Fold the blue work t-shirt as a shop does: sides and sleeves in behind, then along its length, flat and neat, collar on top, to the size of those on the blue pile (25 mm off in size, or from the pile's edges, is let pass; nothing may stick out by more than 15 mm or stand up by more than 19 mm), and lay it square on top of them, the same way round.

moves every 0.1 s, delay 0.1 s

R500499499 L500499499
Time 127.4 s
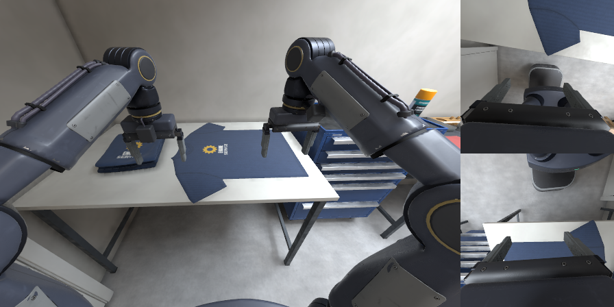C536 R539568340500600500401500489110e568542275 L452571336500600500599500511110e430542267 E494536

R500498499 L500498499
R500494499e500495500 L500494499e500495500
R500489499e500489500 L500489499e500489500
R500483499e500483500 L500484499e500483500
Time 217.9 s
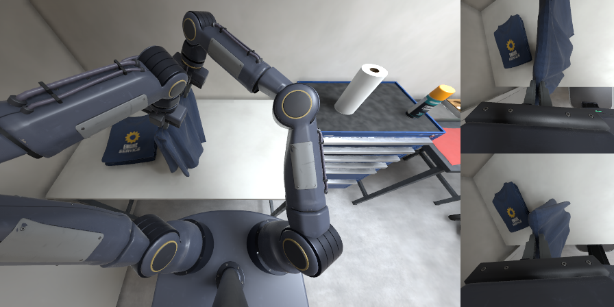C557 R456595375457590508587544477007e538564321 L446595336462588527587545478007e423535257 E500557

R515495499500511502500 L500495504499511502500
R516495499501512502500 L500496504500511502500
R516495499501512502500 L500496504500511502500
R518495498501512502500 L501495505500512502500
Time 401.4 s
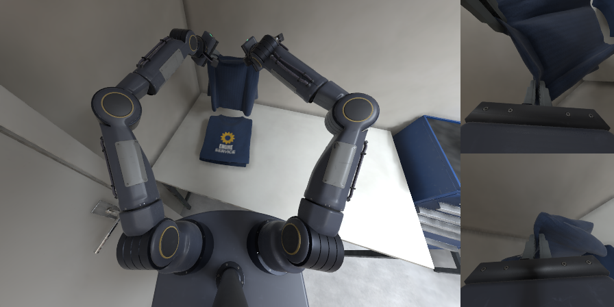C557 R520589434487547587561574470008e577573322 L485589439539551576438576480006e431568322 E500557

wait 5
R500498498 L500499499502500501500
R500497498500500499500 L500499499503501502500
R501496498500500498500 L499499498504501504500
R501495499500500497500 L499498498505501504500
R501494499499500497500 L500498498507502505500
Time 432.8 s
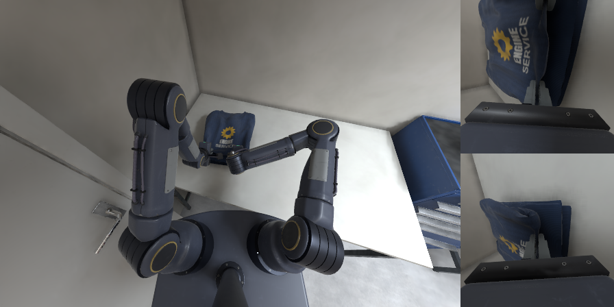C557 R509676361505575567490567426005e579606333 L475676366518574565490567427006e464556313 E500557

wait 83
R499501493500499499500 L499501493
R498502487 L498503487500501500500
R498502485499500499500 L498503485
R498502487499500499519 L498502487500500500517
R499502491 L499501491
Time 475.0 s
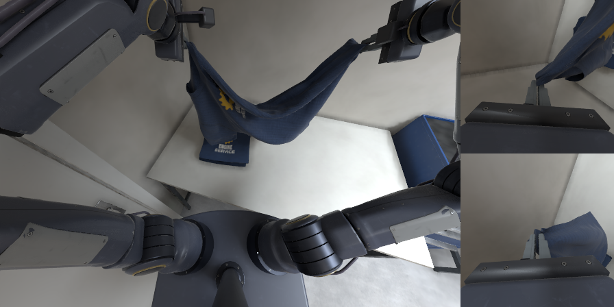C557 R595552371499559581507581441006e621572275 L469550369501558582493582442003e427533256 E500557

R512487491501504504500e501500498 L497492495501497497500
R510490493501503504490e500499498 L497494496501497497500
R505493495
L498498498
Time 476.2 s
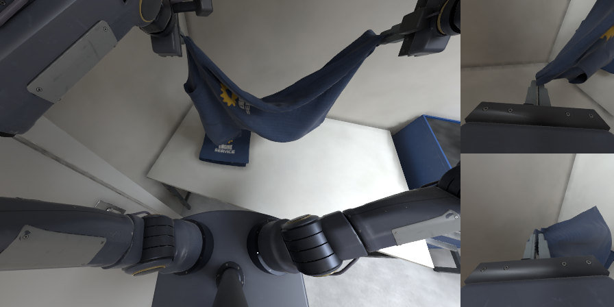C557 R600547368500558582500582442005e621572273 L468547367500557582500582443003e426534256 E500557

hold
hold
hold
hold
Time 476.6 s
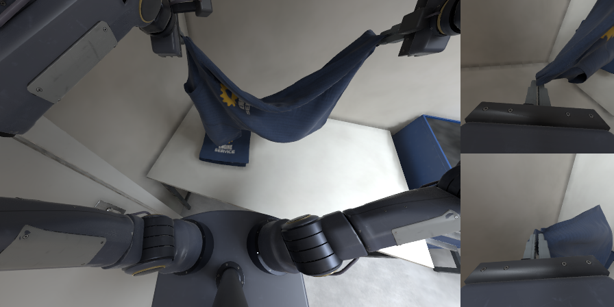C557 R600547368500558582500582442005e621572273 L468547368500557582500582443003e426534256 E500557

hold
hold
hold
hold
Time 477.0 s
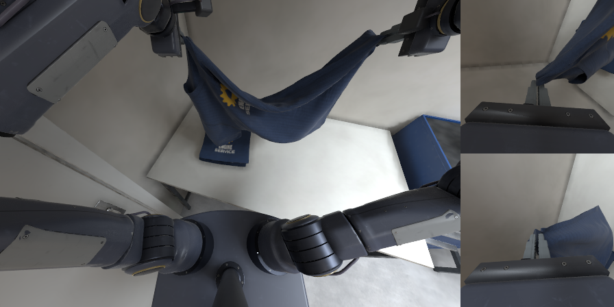C557 R600547368500558582500582442005e621572273 L468547368500557582500582443003e426534256 E500557

hold
hold
hold
B499495498
B496486494
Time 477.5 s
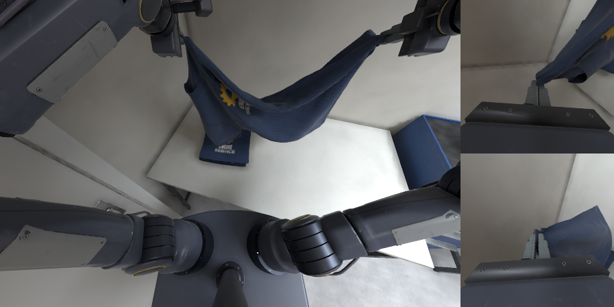C557 R600547368500558582500582442005e621572273 L468547368500557582500582443003e426534256 E500557

B493475489
B491466484
B489457479
B487450476
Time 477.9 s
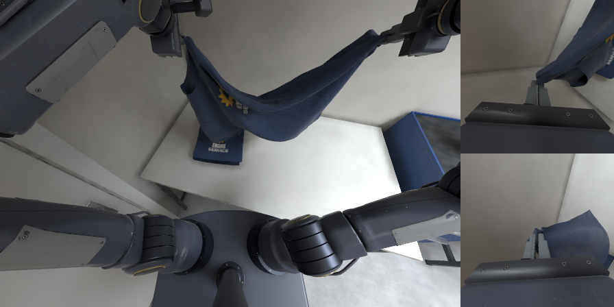C557 R600546368500558582500582442005e622572273 L468547367500557582500582443003e427534256 E500557

B484443473
B483438471
B482434469
B481432468
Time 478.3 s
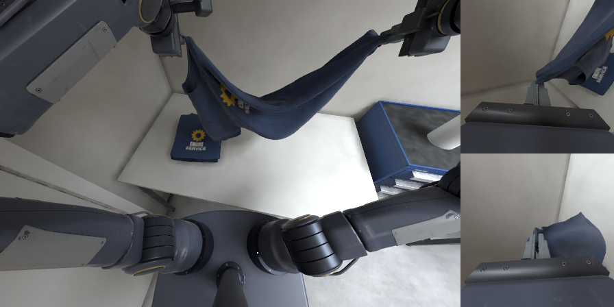C557 R600547368500558582500582442005e621572273 L468547367500557582500582443003e427534255 E500557

B481432467
B481432467
B482434468
L499499498 B483440472
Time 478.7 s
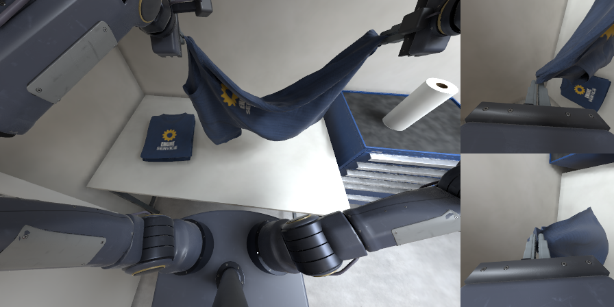C557 R600547368500558582500582442005e621572273 L468547367500557582500582443003e426534256 E500557

B485446475
B488454478
B490461481
B492470486
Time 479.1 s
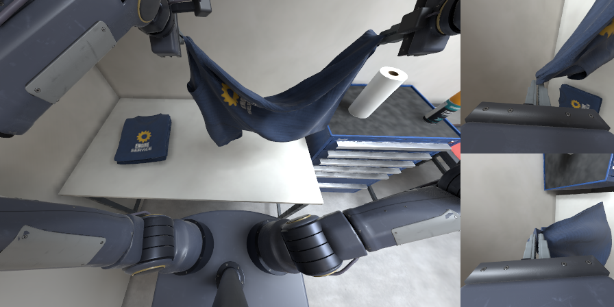C557 R599546368500557582500582443005e620572274 L467547368500557582500582443003e425534256 E500557

B495480491
B498491495
hold
hold
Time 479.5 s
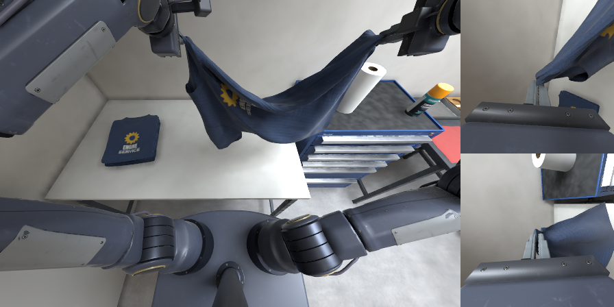C557 R599547368499557582500582443005e620572274 L467547368500557582500582443003e425534256 E500557

hold
hold
hold
hold
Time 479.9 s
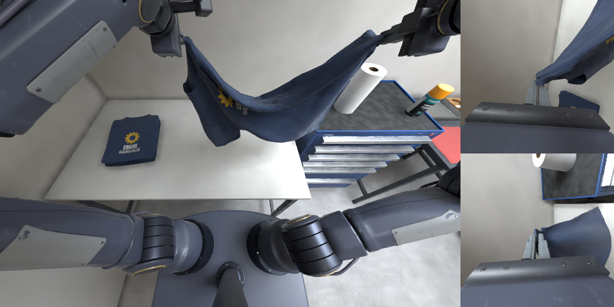C557 R600547368500558582500582442005e621572273 L468547367500557582500582443003e426534256 E500557

hold
hold
hold
hold
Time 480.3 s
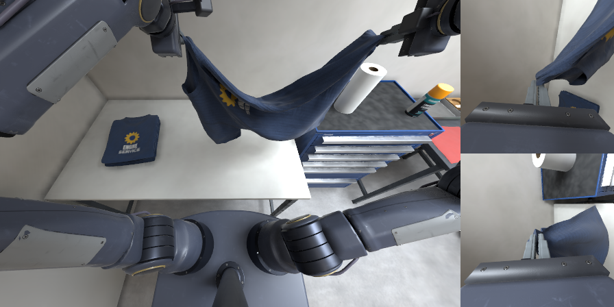C557 R600547368500558582500582442005e621572273 L468547367500557582500582443003e426534256 E500557

hold
hold
hold
hold
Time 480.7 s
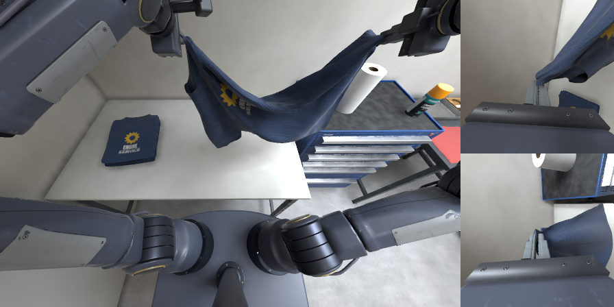C557 R600547368500558582500582442005e621572273 L468547367500557582500582443003e426534256 E500557

hold
R499499498
R498499497 L496500497
R496500495499500500500 L493500495499500500500
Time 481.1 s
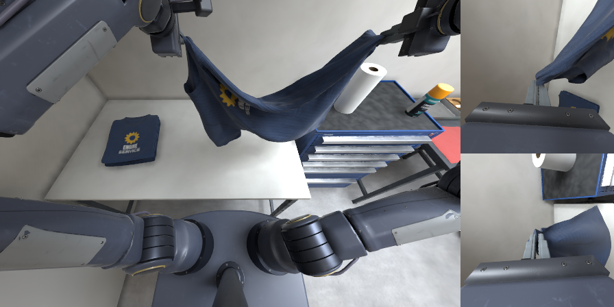C557 R600547368500558582500582442005e621572273 L468547367500557582500582443003e426534256 E500557

R495500493 L490501493
R494501492498500500500 L489501492498500500500
R493501491498500500500 L488501491
R493501491498500500500 L486501490498500500500
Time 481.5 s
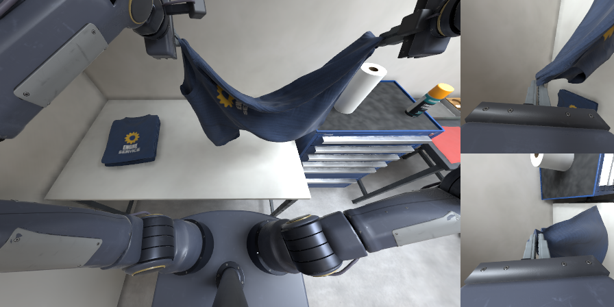C557 R598547366500559581500581441005e621572272 L464547366500558581500581442003e423535255 E500557

R492501490498500500500 L485502490498500500500
R492502489497500500500 L483502489497500500500
R491502488497500500500 L483502488497500500500
R491502487497500500500 L481502487497500499500
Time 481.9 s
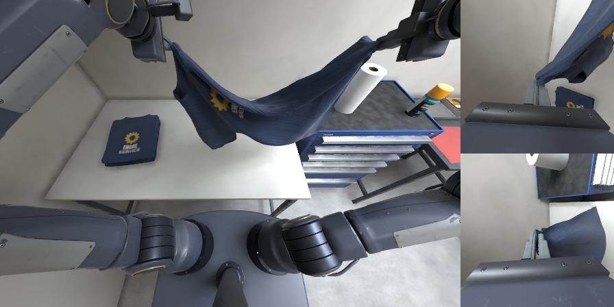C557 R596548362500561579500579439005e621571271 L459548362500561579500579439003e418537253 E500557

R490502487497501500500 L480502487497500500500
R490502487497500500500 L480503487497500500500
R489502486497500501500e498494492 L479503486497500500500
R490502485496500501500e496491487 L478503485496500500500
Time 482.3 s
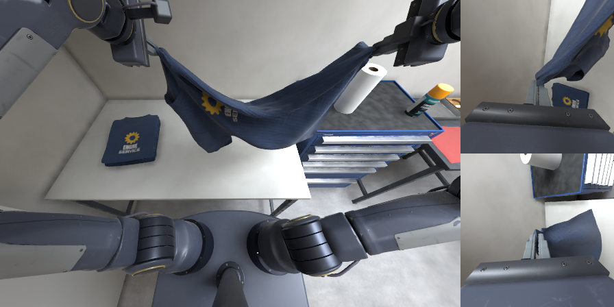C557 R592549358500565576500576435005e621569269 L451550357500564577500577436003e411540251 E500557

R489502484496500500500e496491488 L478502485496500500500
R489502485497500500500 L478502485497500500500
R489503485497500500500 L478503485497500500500
R490503486496500500500 L478503486496499500500
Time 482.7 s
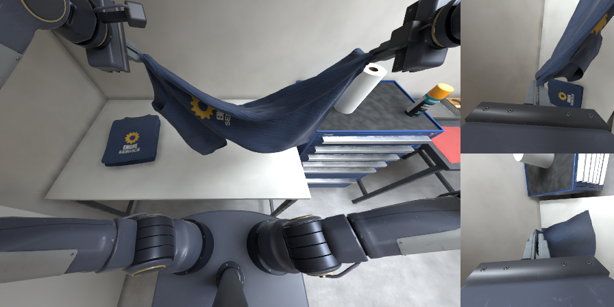C557 R588551352500568573500573432005e620567265 L442551351500568573500573432003e404544249 E500557

R490503485496500500500 L478503486496499500500e486511497
R489503486496500500500 L479503486496500500500
R489503486496500500500 L479503486497500500500
R490502486497500500500 L479502486497500500500
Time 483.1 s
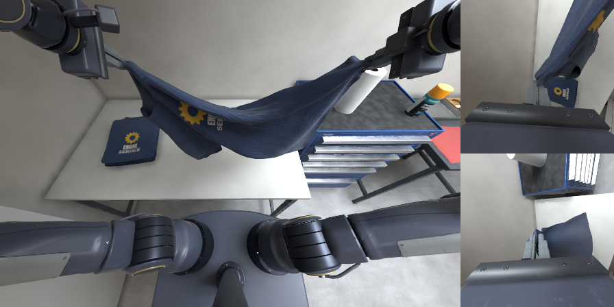C557 R584552346500572569500569428005e619566263 L433552346500572569500569428003e398549247 E500557

R491502486497500500500 L481502486497500500500
R492502487497500500500e496494492 L482502487497500500500
R492502488497500500500e495492489 L483503488497500500500
R492502489497500500500e496493489 L483503489497500500500
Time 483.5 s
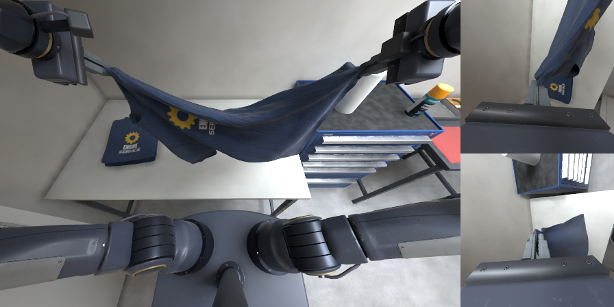C557 R580553341500575566501566425005e618564262 L425554341500575566500566425003e394552244 E500557

R492502490497500501500 L485502490497500500500
R494502491 L487501491
R495502492498500500500 L489501491498500500500
R495501492498500500500 L489501492498500500500
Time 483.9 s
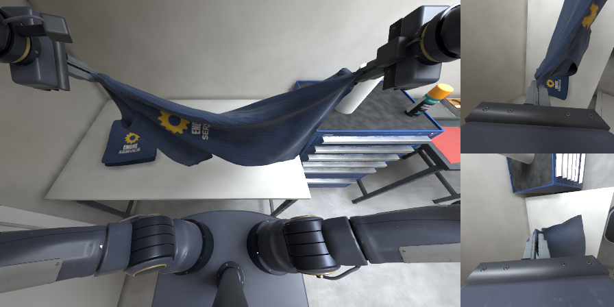C557 R577555338500577564500564423005e617562259 L419555337500577564500564423003e391555242 E500557

R495500493 L491501493498500500500
R496500494499500500500 L492501495
L496500497
R500500498 L498500498
